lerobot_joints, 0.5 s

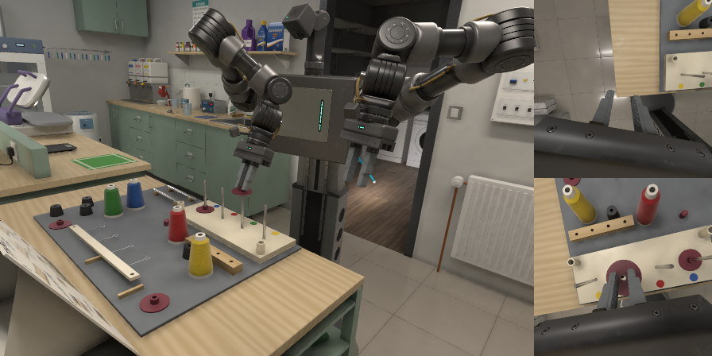R joints 122 -11 -112 128 -70 -5 57, 410 -28 160, 41 -9 -91, -20 -98 0, 17. L joints 133 49 -117 123 -72 18 -46, 472 310 266, 18 -10 -98, -47 -88 0, 30. Torso joints 777. Base. Camera 1160 506 476, -82 -49 -30, -53 85 4
{"right_j1.pos": 121.9, "right_j2.pos": -11.1, "right_j3.pos": -112.1, "right_j4.pos": 128.3, "right_j5.pos": -70.2, "right_j6.pos": -4.7, "right_j7.pos": 57.0, "right_grip.pos": 15, "left_j1.pos": 132.9, "left_j2.pos": 49.3, "left_j3.pos": -116.6, "left_j4.pos": 122.9, "left_j5.pos": -72.2, "left_j6.pos": 18.2, "left_j7.pos": -45.6, "left_grip.pos": 27, "t1.pos": 777.2, "forward.pos": 0.0, "left.pos": 0.0, "turn_left.pos": 0.0}

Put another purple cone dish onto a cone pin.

{"right_j1.pos": 119.0, "right_j2.pos": -12.9, "right_j3.pos": -114.5, "right_j4.pos": 126.6, "right_j5.pos": -69.9, "right_j6.pos": -7.7, "right_j7.pos": 57.2, "right_grip.pos": 0, "left_j1.pos": 132.9, "left_j2.pos": 49.3, "left_j3.pos": -116.6, "left_j4.pos": 122.8, "left_j5.pos": -72.2, "left_j6.pos": 18.2, "left_j7.pos": -45.7, "left_grip.pos": 27, "t1.pos": 777.1, "forward.pos": 0.1, "left.pos": 0.0, "turn_left.pos": 0.0}
